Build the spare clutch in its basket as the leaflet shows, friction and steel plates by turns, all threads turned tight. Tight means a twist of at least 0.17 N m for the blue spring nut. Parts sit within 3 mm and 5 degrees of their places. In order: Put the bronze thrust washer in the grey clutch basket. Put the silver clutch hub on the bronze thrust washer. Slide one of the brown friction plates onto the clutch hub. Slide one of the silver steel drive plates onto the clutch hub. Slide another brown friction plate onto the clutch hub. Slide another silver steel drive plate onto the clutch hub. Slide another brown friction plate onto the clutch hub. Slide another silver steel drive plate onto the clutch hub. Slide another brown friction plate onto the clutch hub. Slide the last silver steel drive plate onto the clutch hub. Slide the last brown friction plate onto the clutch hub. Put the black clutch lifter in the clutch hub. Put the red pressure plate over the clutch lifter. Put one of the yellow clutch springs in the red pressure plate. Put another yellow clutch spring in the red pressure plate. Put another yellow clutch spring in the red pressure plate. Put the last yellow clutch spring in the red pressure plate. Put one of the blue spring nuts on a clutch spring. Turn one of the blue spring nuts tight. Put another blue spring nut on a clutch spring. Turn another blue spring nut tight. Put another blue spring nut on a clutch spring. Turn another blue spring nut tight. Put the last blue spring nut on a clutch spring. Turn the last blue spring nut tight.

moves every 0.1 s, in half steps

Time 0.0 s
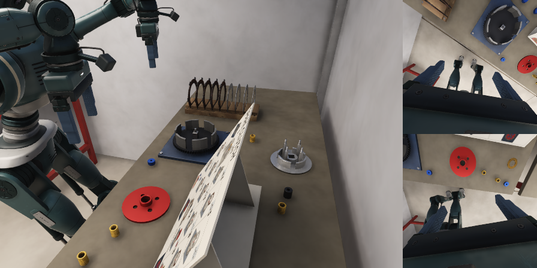C532 R436570372500600499507499400110e378526326 L460565477500600500508500400110e424524541

hold
hold
L497504500496498502500
L492508501488494505500e493504520
L489512501479490508500e485500532
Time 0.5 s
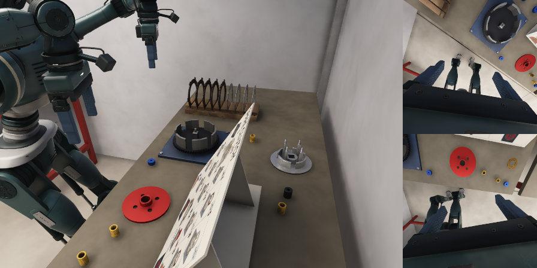C532 R436570372500600499507499400110e378526326 L459567477498600493511494401110e423525543

L483514501474486512500e478500542
L477514499465480515500e472504553
L474510496457472518500e466510563
L473506495450466523500e457514569
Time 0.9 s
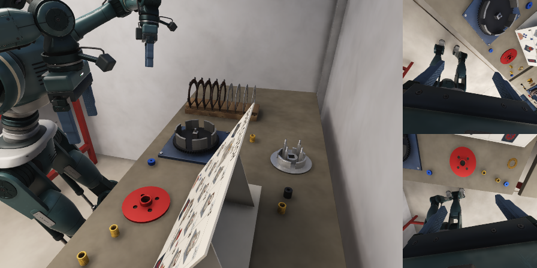C532 R436570372500600499507499400110e378526326 L454569476490593465529469409110e418525554

L473498495446460527500e449518572
L477486496441452530500e441522576
L484474500437444535500e432526576
L498466509434436538500e425532573
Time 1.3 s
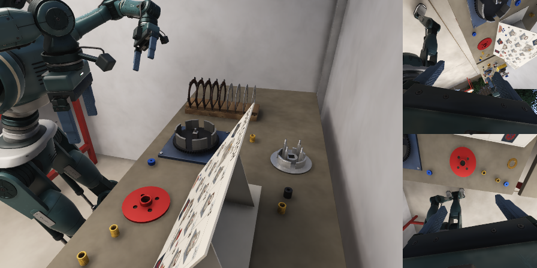C532 R436570372500600499507499400110e378526326 L450566476493565425568448448110e405530570

L512462519434430541500e419536567
L525460535435426544500e416538559
L534466552436426545500e411536552
L539478567439426548500e415542542
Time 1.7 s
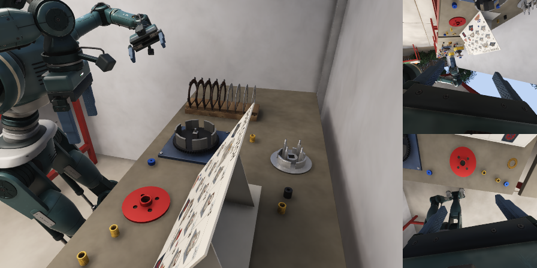C532 R436570372500600499507499400110e378526326 L455558485526526407593466517110e386538583

L539492577443428549500e417542533
L533508583449434548500e421540526
L526520582456440544500e427538519
L517530577461446541500
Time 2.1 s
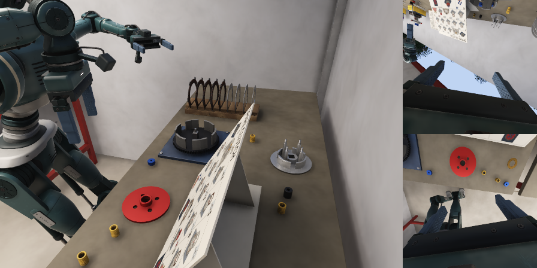C532 R436570372500600499507499400110e378526326 L461561502563509423576512564110e369546589

L508534566467456537500
L502532552475466531500
L499526537482474524500
L499518523490484515500
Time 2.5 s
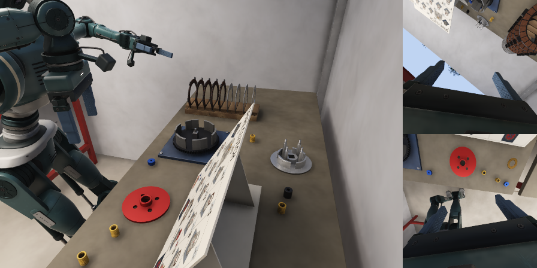C532 R436570372500600499507499400110e378526326 L462567513578511438554539575110e359552590

L499510510495494506500
hold
hold
hold
L501498501500498500500
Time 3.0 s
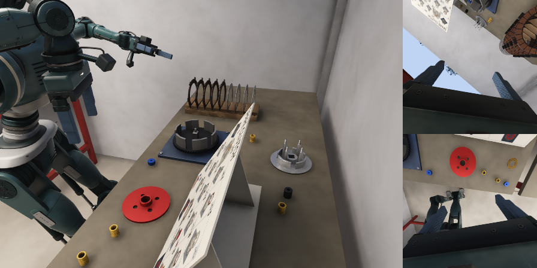C532 R436570372500600499507499400110e378526326 L462568513579511439552541575110e358553590

L509494508496494504500
L521486519485488511500
L533476532476478518500
L542466543466470523500
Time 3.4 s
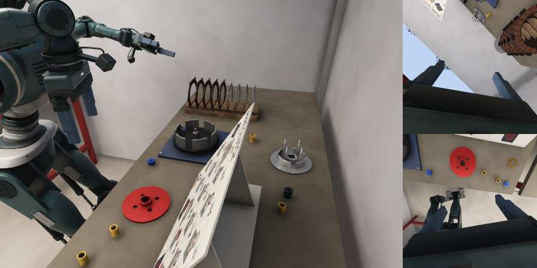C532 R436570372500600499507499400110e378526326 L467564519584512448538556574110e359552590

L546458554458462529500
L548454564445456534500
L544450568437450538500
L535450572427446540500
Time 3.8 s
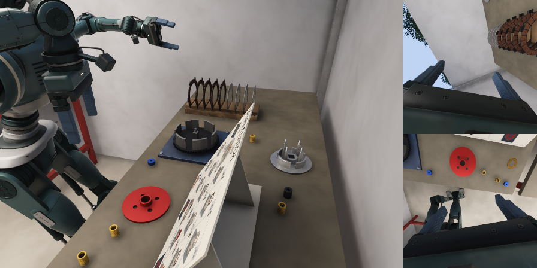C532 R436570372500600499507499400110e378526326 L477554532594519472497587548110e363549590

L523452568420444542500
L508460560416442543500
L490472550416442546500
L475490540421442550500e517464493
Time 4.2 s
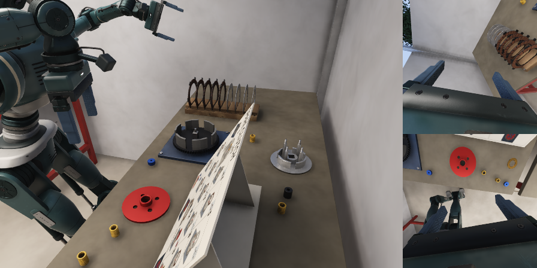C532 R436570372500600499507499400110e378526326 L477546545591540495460589480110e367544589

L462516533430442555500
L451542528440444562500
L442568526453450571500
L432580525468456576500e518472492
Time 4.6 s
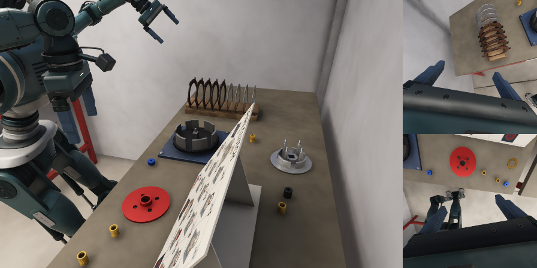C532 R436570372500600499507499400110e378526326 L466556551563578502445546430110e371537588

L424582526479462575500e516472491
L421570523486468570500e515478492
L426556520490474563500e515482492
L436538515493480553500e514486493
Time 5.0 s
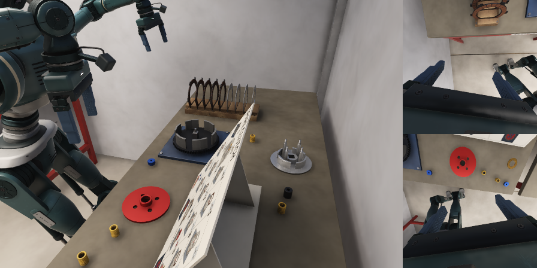C532 R436570372500600499507499400110e378526326 L449570555517598501449510415110e374533586

L450524512495486541500e510490495
L465514506497492527500e507492495
L483506504499496513500
hold
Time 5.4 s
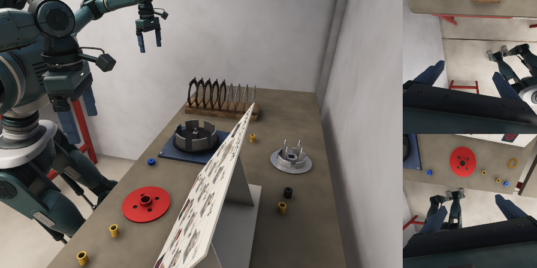C532 R436570372500600499507499400110e378526326 L443573556500600500453500412110e375531585

L500500500
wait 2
L500500500
R499502504503502500500
R497508513509506502500
R493514523514510505500e496500499
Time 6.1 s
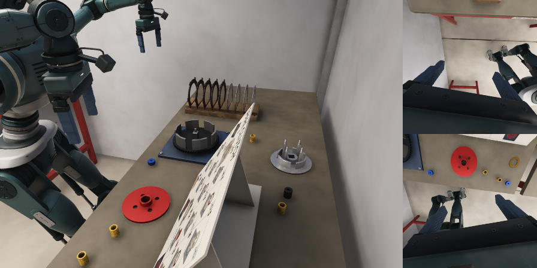C532 R436571374500600502505502400110e378527326 L443573556501600500453500412110e375531585

R488518532520516507500e490496499
R486520543526524507500e489502498
R483520552533530511500e487506497
R482518559538534515500e487508497
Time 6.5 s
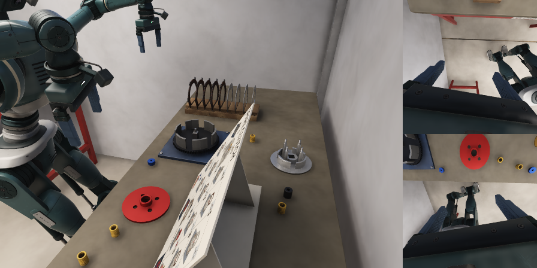C532 R433575382496598521488521403110e376527326 L443573556501600500453500412110e375531585

R483514568541542520500e484508494
R485510575547548526500e486510495
R489502576550554531500e483514493
R494494573550560537500e483516493
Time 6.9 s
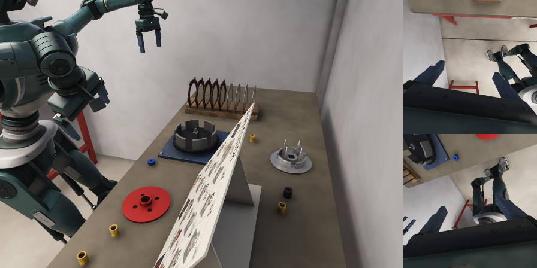C532 R430577398492583555451544425110e373529325 L443573556501600500453500412110e375531585

R503486569551566542500e481514494
R512480562554568548500
R522478551554568553500
R531480538550570558500e486520495
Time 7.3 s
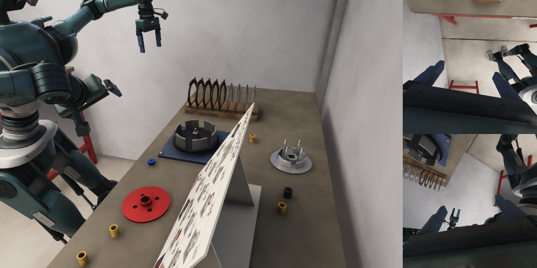C532 R432573411503554584410538479110e369533323 L443573556501600500453500412110e375531585

R537486525549568562500e486518495
R542492513548566564500e486518495
R544502502544564565500e486516495
R541510493541560563500e487516497
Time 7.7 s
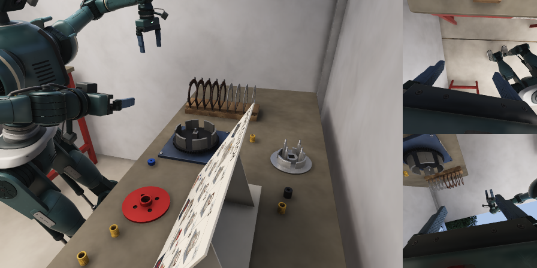C532 R441572415529530591406489533110e366536322 L443573556501600500453500412110e375531585

R536520486538554560500e490516496
R530526484535548557500e494516498
R524530482529542552500e496512499
R519532482524536545500e496510499
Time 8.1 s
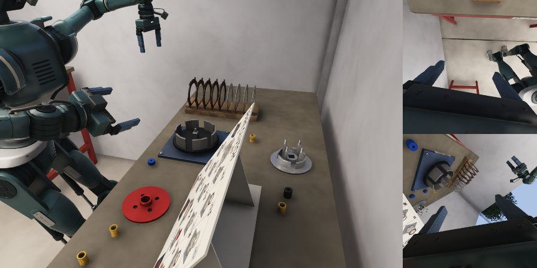C532 R447577411550524583438442554110e364540322 L443573556501600500453500412110e375531585

R510530485519530539500e497508500
R508526488514524529500e496508499
R505518491508516521500e496508499
R501512496505508512500e500504500
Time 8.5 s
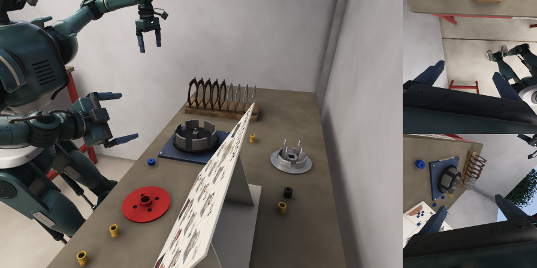C532 R450582409558528576464424555110e363542322 L443573556501600500453500412110e375531585

hold
hold
hold
hold
hold
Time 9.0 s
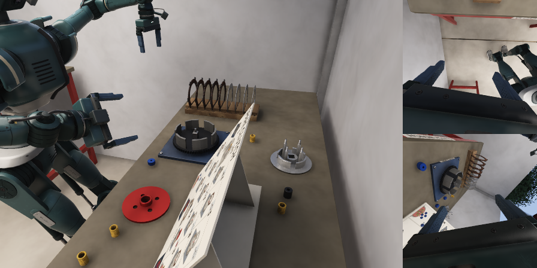C532 R450583409559528576466423554110e363542321 L443573556501600500453500412110e375531585

R501498499501502501500
R508498497504506504500
R515496495509512508500
R524494491514518515500
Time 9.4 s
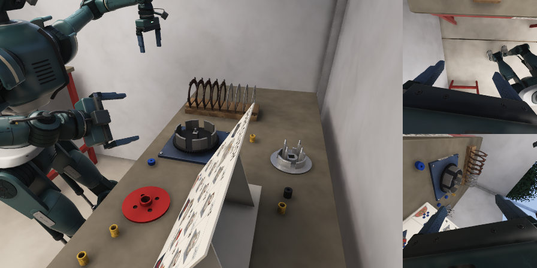C532 R452582408562527573473419552110e364543321 L443573556501600500453500412110e375531585

R529494488520522520500
R535496485523526526500
R540496485527530530500
R541498483530534535500
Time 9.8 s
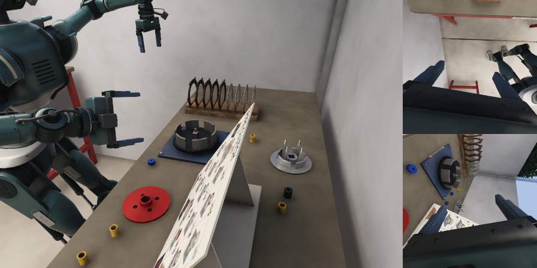C532 R460581405571528565501408539110e366546321 L443573556501600500453500412110e375531585

R540500485532536539500
R536506486535538545500
R529512491537538549500e530526500
R522516496537538552500
